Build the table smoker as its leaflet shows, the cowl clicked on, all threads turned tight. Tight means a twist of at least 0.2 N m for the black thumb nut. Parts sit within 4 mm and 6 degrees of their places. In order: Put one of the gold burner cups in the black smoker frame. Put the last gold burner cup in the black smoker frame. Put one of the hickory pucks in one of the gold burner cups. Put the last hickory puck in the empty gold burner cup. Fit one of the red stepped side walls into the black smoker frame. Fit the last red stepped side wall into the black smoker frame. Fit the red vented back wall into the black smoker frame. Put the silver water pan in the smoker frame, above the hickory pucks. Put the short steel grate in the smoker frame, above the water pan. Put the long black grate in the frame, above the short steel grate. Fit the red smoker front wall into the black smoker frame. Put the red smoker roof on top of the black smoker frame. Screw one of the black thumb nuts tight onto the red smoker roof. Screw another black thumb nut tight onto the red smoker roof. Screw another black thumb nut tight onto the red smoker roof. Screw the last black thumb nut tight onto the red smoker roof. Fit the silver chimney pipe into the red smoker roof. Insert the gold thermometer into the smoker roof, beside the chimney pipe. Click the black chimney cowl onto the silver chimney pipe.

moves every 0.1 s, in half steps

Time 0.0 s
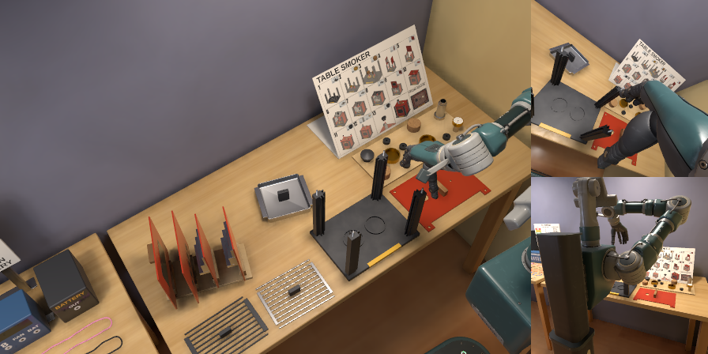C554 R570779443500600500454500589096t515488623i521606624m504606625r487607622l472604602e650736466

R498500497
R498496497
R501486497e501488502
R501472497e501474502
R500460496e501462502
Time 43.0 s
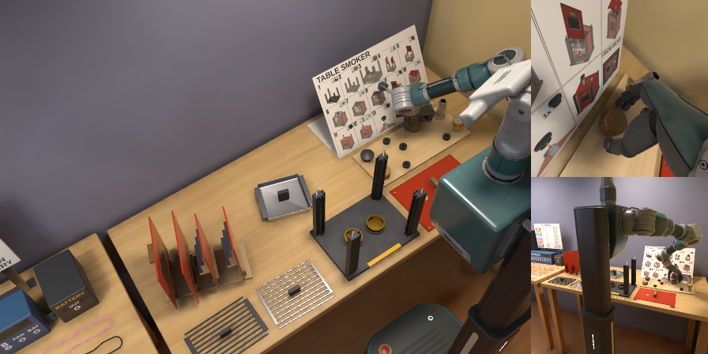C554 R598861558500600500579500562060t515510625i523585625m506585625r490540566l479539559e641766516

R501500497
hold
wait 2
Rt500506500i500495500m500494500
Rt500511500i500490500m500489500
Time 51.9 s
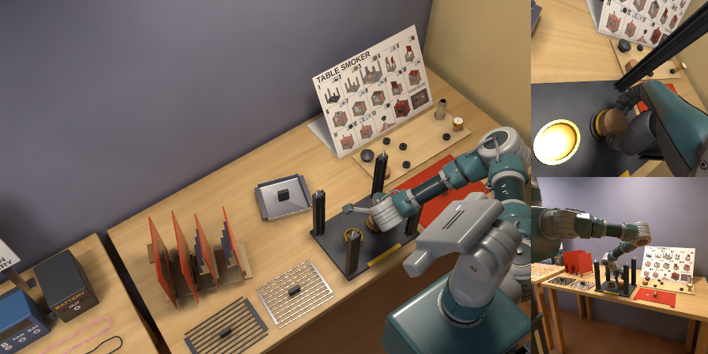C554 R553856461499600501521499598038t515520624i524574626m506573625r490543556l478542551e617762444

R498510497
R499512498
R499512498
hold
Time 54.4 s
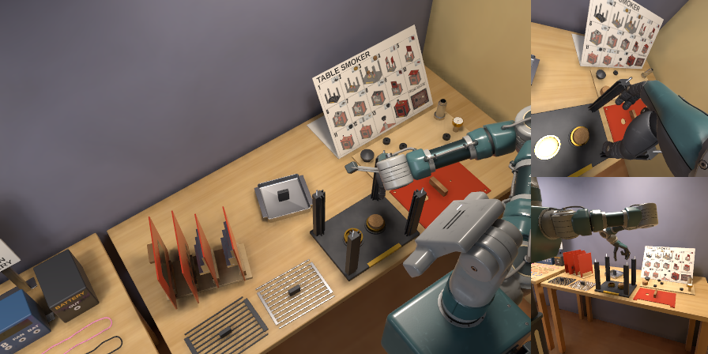C554 R553806461499600501521500598064t515507624i524586625m506586625r490540566l479539560e629741441

R502402511499488498500
R510438534502476499500
R517476560502466499500
R519502575500462500500
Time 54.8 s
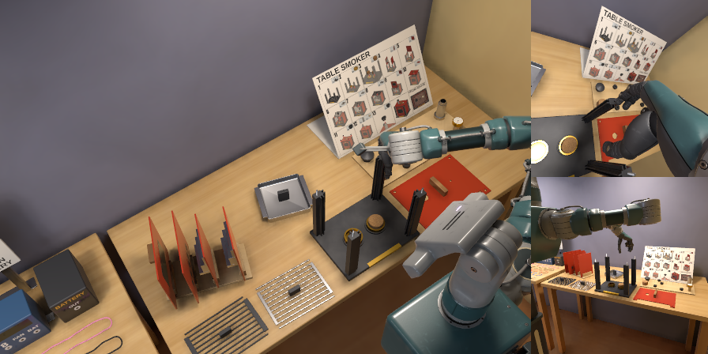C554 R556796471500600500502500600064t515507624i524586625m506586625r490540566l479539560e636738437

R518508576500462500500
R516516573501460502500
R517522572503460501500
R518530569503462501500e515508490
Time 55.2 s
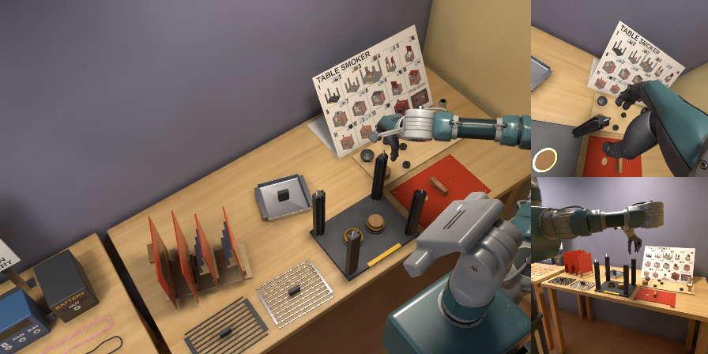C554 R560800486500600500474500596064t515507624i524586625m506586625r490540566l479539560e643741433

R516538566500462500500
R514546560500460500500
R514556555501460502500
R512562549501460502500
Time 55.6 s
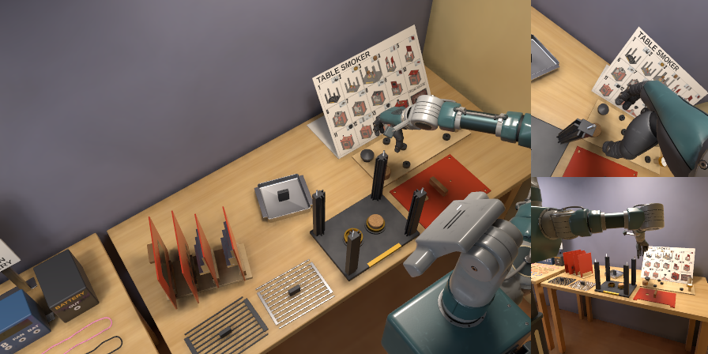C554 R563810499500600499448501585064t515507624i524586625m506586625r490540566l479539560e643743433

R510566541503462501500
R507572533503462501500
R507574526503462501500
R506576520503460501500
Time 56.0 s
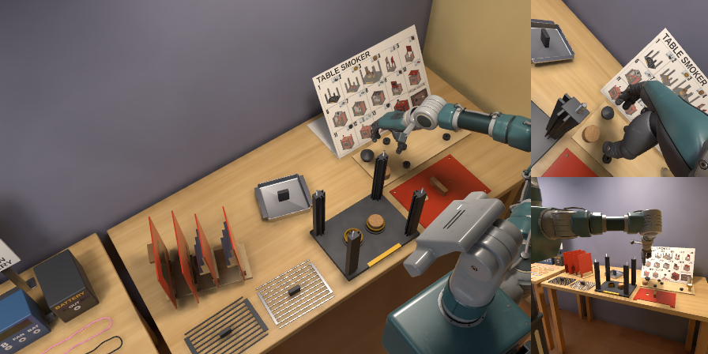C554 R565825507500600500426500567064t515507624i524586625m506586625r490540566l479539560e639748436

R505578516503460501500
R501578509500462500500
R500576504500464500500
R500570500502468499500e460552511
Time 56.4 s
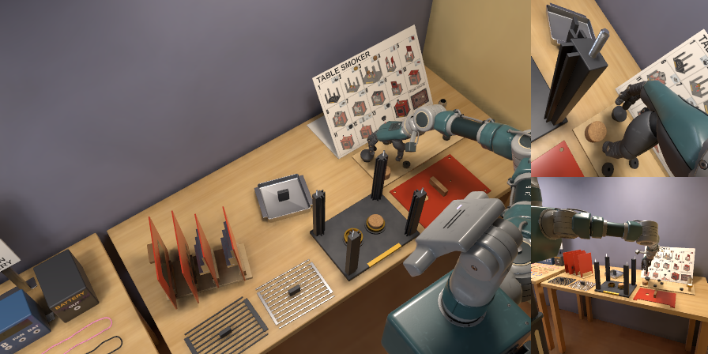C554 R566841509500600499411500545064t515507624i524586625m506586625r490540566l479539560e632760439

R501562497503476501500
R499544498
R500532496500496500500
R498514497
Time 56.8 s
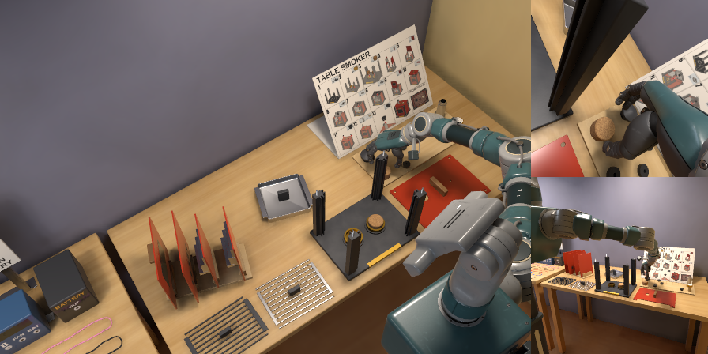C554 R566850509500600499407500538064t515507624i524586625m506586625r490540566l479539560e627766440

R500504496
hold
hold
hold
R502510499
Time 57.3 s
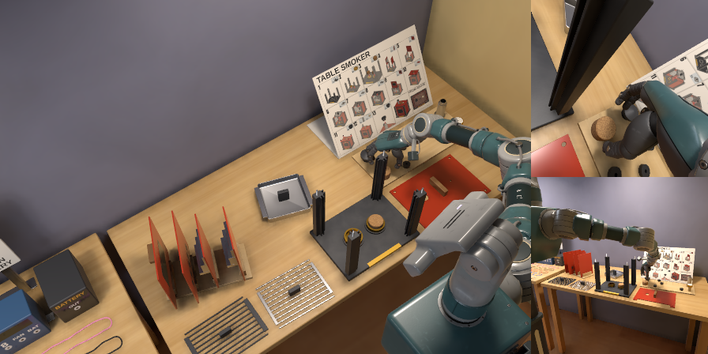C554 R566851509500600500407500538064t515507624i524586625m506586625r490540566l479539560e627767440

R504524500502500499500
R505538497
R502542496
R501538497
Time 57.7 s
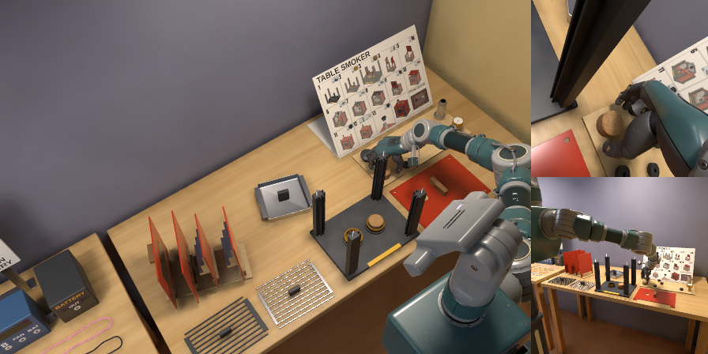C554 R567859510500600500407500538064t515507624i524586625m506586625r490540566l479539560e624772439

R499526498
R500512496
hold
hold
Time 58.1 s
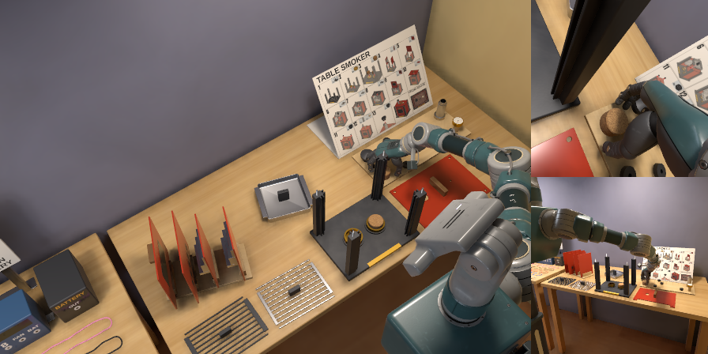C554 R567862510500600500407500538064t515507624i524586625m506586625r490540566l479539560e623774439

hold
hold
hold
R499496498
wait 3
Rt500506500i500494500m500495500
Rt500511500i500489500m500489500
Rt500512500i500488500m500488500
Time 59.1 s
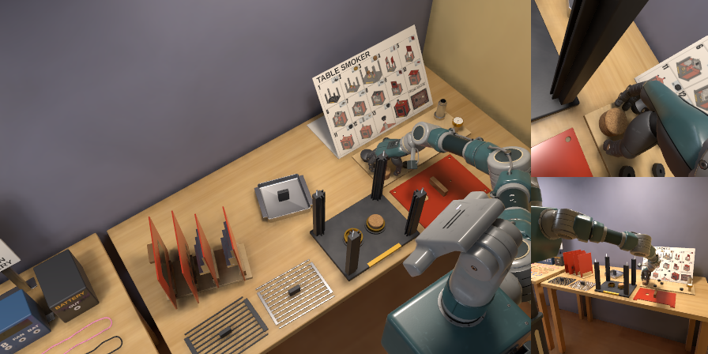C554 R567861510500600500407500538054t515512624i524581625m506581625r490540566l479539560e622774439

Rt500511500i500493500m500489500
Rt500503500i500495500m500495500
Rt501504499i499496499
Rt502521495i499489498m500491497r500501498l500501498
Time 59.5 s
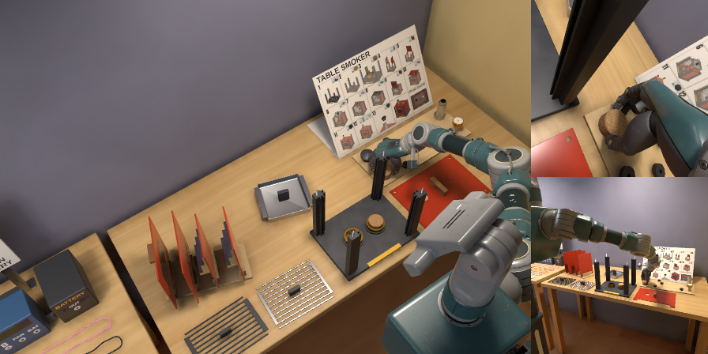C554 R567861510500600500407500538041t515518625i524573625m506574626r490540566l479539560e622774439

Rt503536489i498483496m500484494r500500497l501500497
R500486496t503538487i498481495m500482493l501501497
R498466497i498480495m500481494r500500497l501501497
R499448498500492500500t503533489i498481495m499482494r500500497e509472504
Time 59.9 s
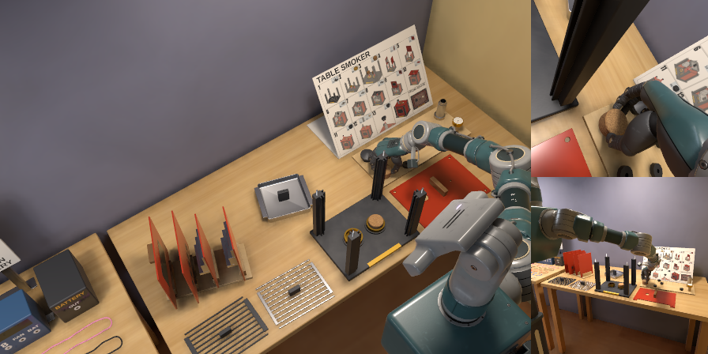C554 R567859510500600500407500538037t515521624i525573625m507573625r490540563l479540556e624773439

R501440497500480500500t503529491i498483496m499484495l500500498e503474505
R500438496500470500500t503524494i497486497m499487496r500500497l500500498e495480508
R500436496500464500500t502519496i498489498m500490497l500500498e488484508
R499434498500462500500t502515497i498491499m500491498r500501497l500501498e481484507
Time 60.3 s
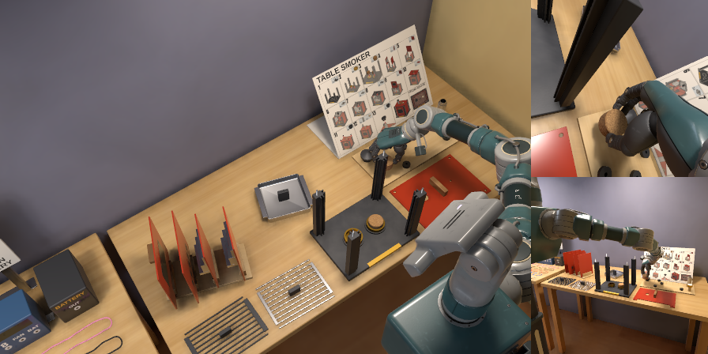C554 R567846510500600500402500519038t515520624i524573625m506573625r490540559l479540554e625767440

R498434497500462500500t501513498i499492499m500493498l500501498e472484515
R500436496500460500500t501512498i499493499m500494498
R500436496500460500500r499501499l500501498
R500434496500460500500t501514497m500494498
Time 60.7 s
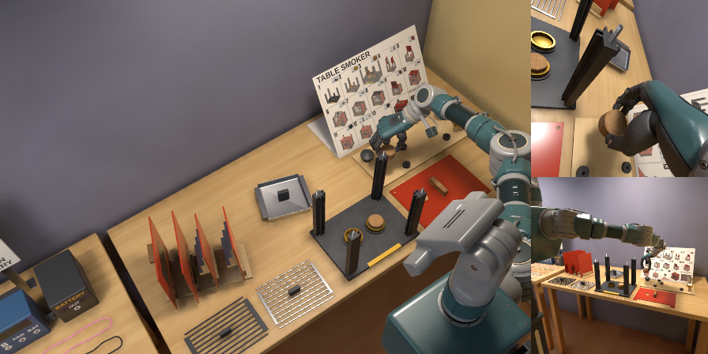C554 R567833510500600501400500491039t515518624i524572626m506572625r490541557l478541551e620763443

R500434496499462498500t501517497i499492498m500493498r500501499
R500436493499462498500t501518497i499491498m500492498r500501499
R501436490500460500500t501520496i499490498m500491498
R503436486500460500500t501521495m500490497r500501499
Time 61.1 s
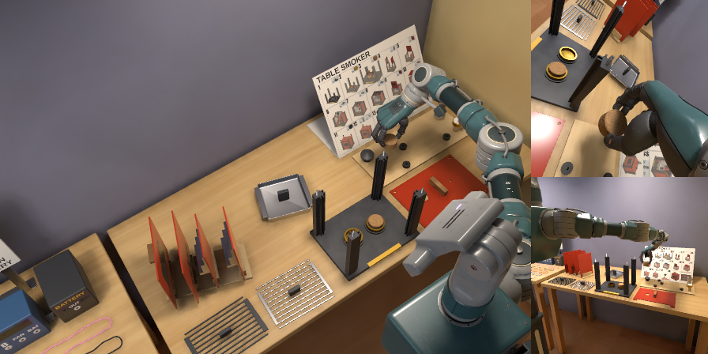C554 R567820510499600500407499463038t515519624i524572626m506572625r490542556l478542550e612759445

R503436482502462499500
R504438476501462497500t501519496m500491497
R507440470499460498500
R508446464499460498500t501517496e488470503
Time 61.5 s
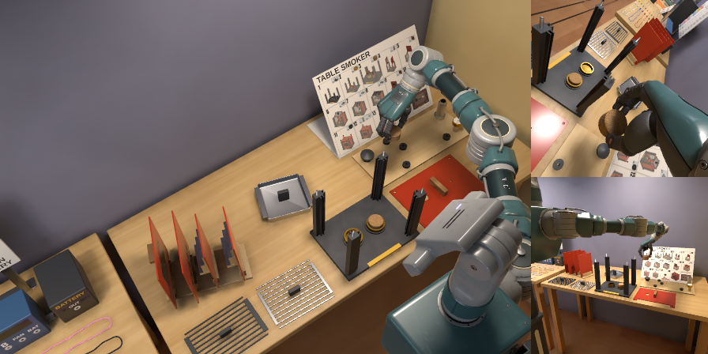C554 R568807506500600500421500439038t515519624i525572626m506572625r490543556l478542550e607753447

R509450459500460500500i498491498
R513452454500462500500t501517497m500492497
R514458448500462500500t502518496
R515466445499462498500t502521496i499490498m500491497
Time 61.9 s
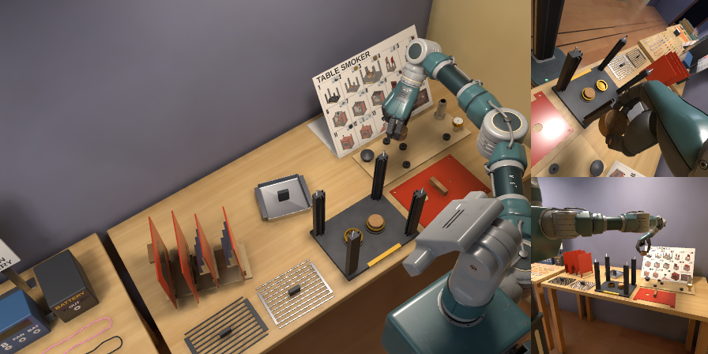C554 R570798498499600501442500419038t515519624i524572626m506572625r490543556l478542550e613748446

R515472441499460498500t502522495m500490497
R515478441500460500500t502523495i499489498
R516484440500462500500t502522495e534488490
R516488443499466498500t502521495
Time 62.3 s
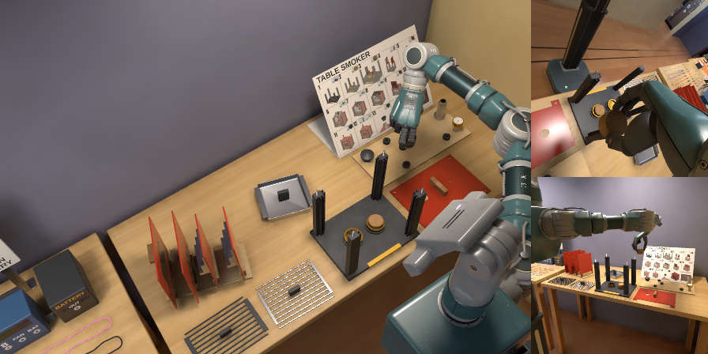C554 R574793486499600501467501406038t515519624i524572626m506572625r490543556l478542550e622745444

R513492449499470498500
R510496460498476501500
R508498471498484501500t502520496i498490498
R503498482500490500500
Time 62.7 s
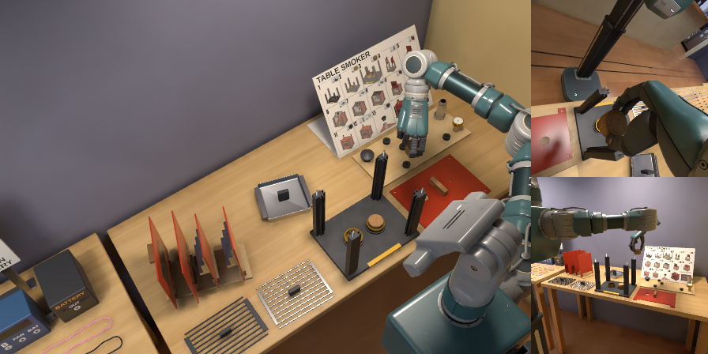C554 R576792478499600500484500401038t515519624i524572626m506572625r490543556l478542550e627745442

hold
Rt501519496m500491498
hold
hold
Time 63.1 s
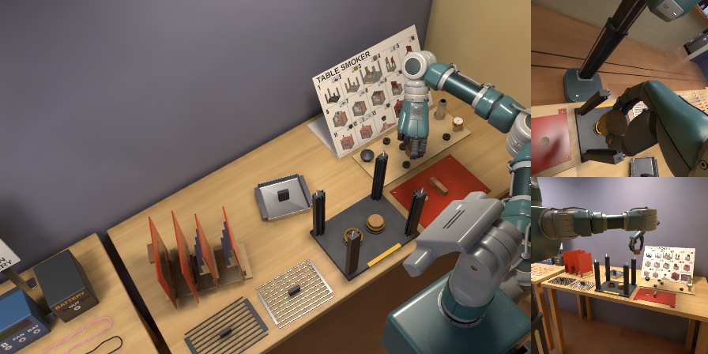C554 R576792477499600500486500401038t515519624i524572626m506572625r490543556l478542550e627745442

Rt501518496
R500500496
R501500494
R501500494
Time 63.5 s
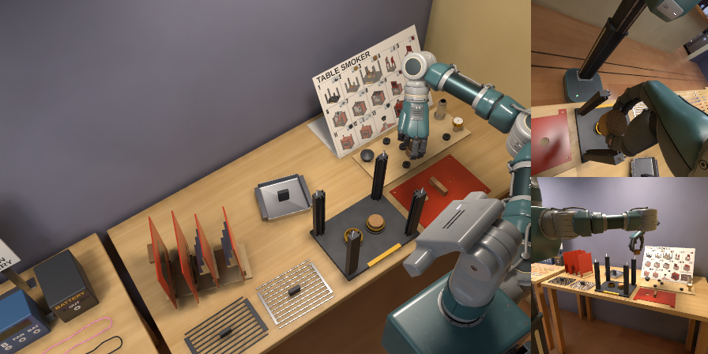C554 R576792477500600500486500401038t515519624i524572626m506572625r490543556l478542550e627745442

hold
hold
hold
B500507500
Rt501517497i499491498m500492497 B500520500
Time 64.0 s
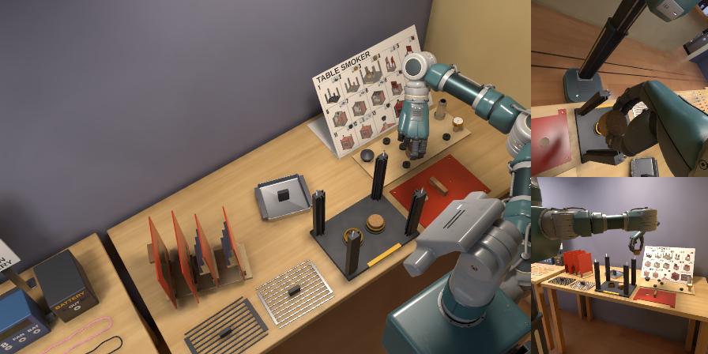C554 R576793477499600500486500401038t515519624i524572626m506572625r490543556l478542550e627745441

B500536500
B499549500
Rt501519496 B499558501
B499562500
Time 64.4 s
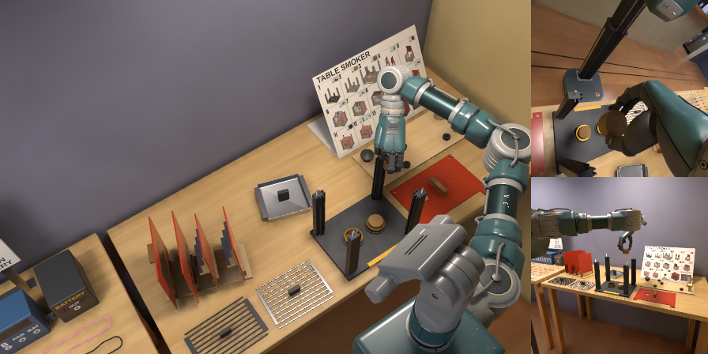C554 R557792465500600501486500401038t515519624i524572626m506572625r490543556l478542550e611745431

Rt502520496i499490498m500491498 B499562500
B499558500
B500550500
B500538500
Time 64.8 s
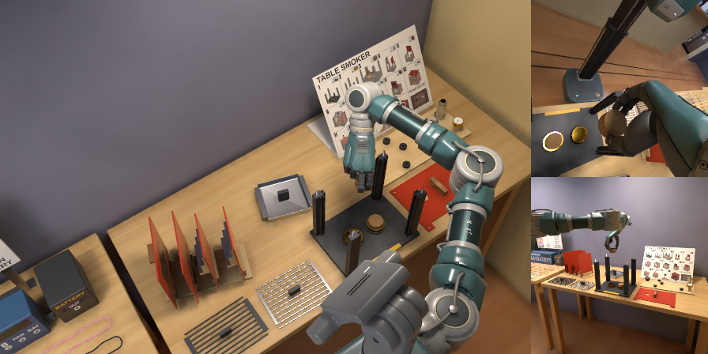C554 R537792452500600501486501401038t515519624i525572626m506572626r490543556l478542550e591745418

Rt502519496i498491498 B500525500
hold
Rt502518497m500492497
hold
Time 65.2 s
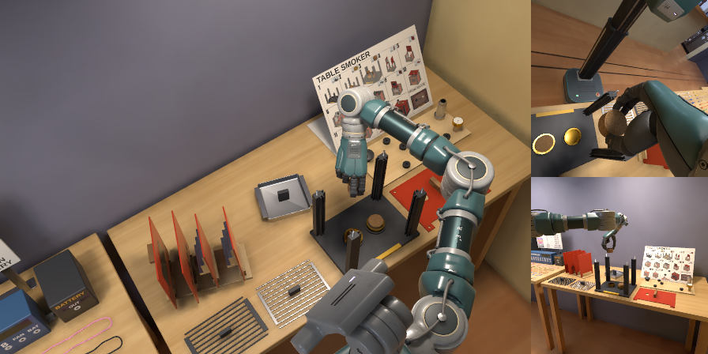C554 R535793451500600500486500401038t515518624i524572626m506572625r490543556l478542550e585745415

hold
R493496493500500500500
hold
hold
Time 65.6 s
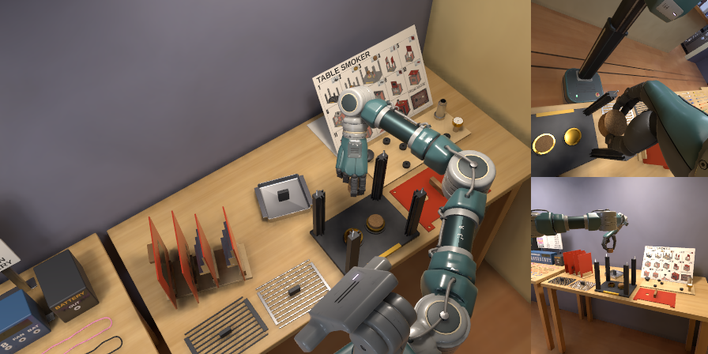C554 R534792450499600500486500401038t515518625i524572626m506572625r490543556l478542550e586745415

hold
hold
hold
hold
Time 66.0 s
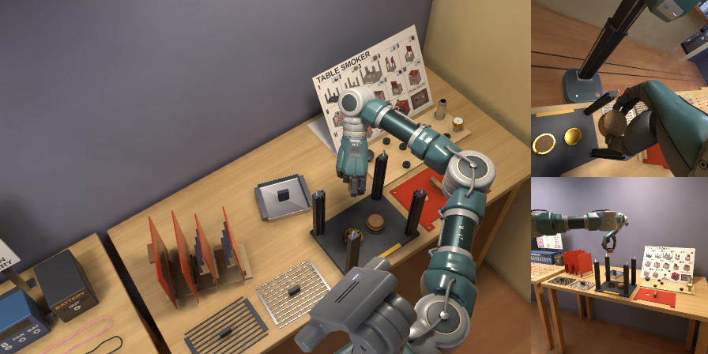C554 R534793450499600500486500401038t515518625i524572626m506572625r490543556l478542550e585745415

R500516496
R501536494501500497500
R501560494500500496500
R501576494500500496500
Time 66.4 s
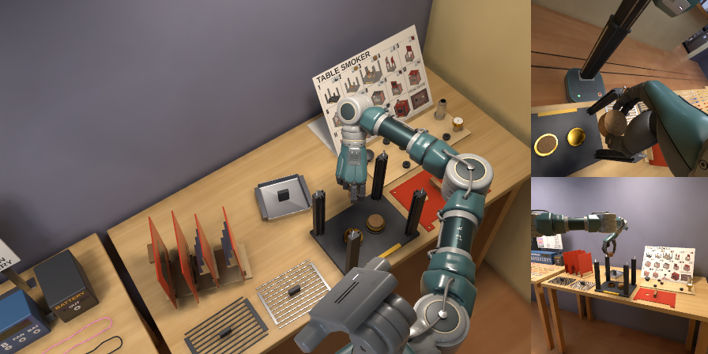C554 R535802450501600500486500401038t515518625i524572626m506572625r490543556l478542550e585748415

R502592496
R501600497e488534503
R500606496500500500500e482534505
R497606495e475540506
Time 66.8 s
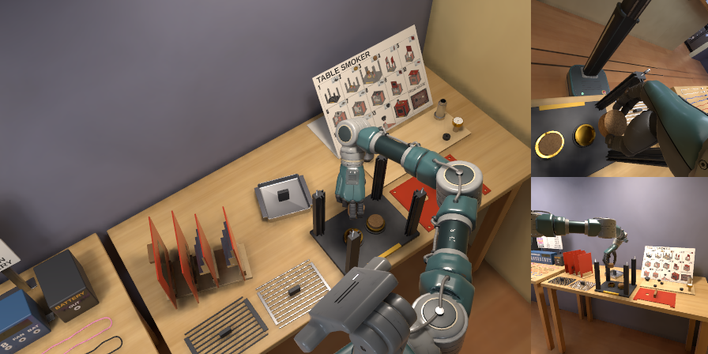C554 R535823450502600499486500401038t515518625i524572626m506572625r490543556l478542550e583755416

R498604497e475544502
R498600497e472546501
R501590497t501517497i499492498e471542502
R500576496e472538501
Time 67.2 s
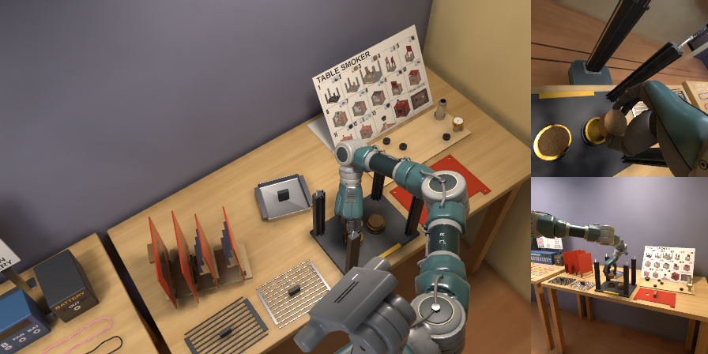C554 R535844450503600499486499401038t515518625i524572625m506572625r490543556l478542550e578764416

R498552497t501518496e477528501
R500534496t501519496i499491498
R501516497t501520495
Ri499490498m499491497
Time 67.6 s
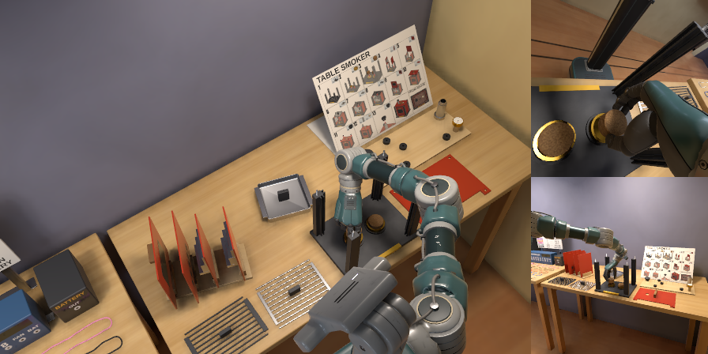C554 R535851450502600499486500401038t515519624i525572625m506572625r490543556l478542550e575768416

Rt501520496
Rt501521496m500490497
Rt501522495i498489498
Rm500490497
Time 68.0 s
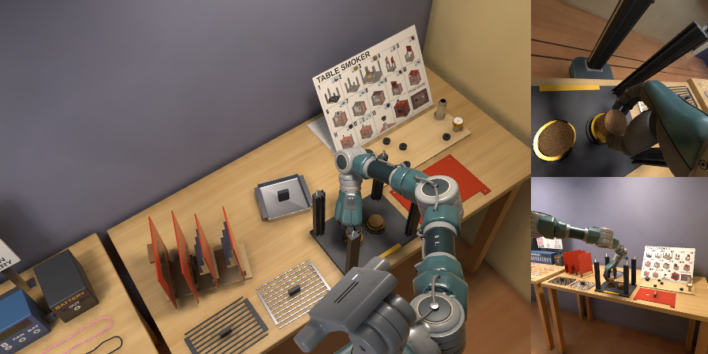C554 R535850450502600500486500401038t515519624i524572625m506572625r490543556l478542550e575768416

R501502497t502521496
R502508499
R503512501t502519496i499490498m500491497
R502512499
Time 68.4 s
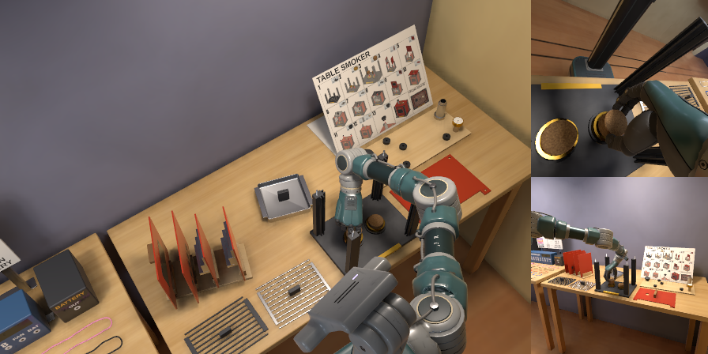C554 R536852451502600499486500401038t515519624i524572626m506572625r490543556l478542550e574769416

R500510496t502518496i499491498
R496510493m500492498
R496508493t501517497
R498506497
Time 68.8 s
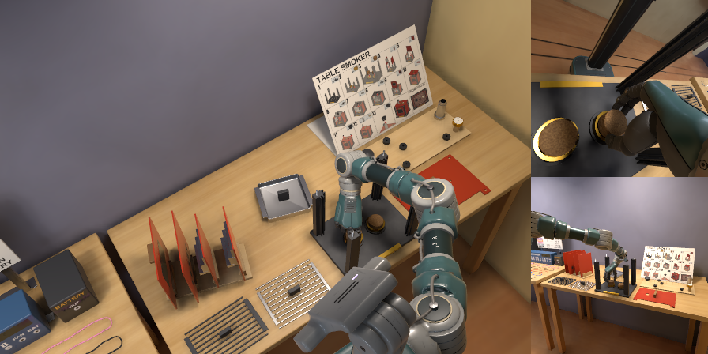C554 R535855450502600499486500401038t515519624i525572626m506572625r490543556l478542550e573770416

R499506498t501519496
R501510497
R501512497
R500512496
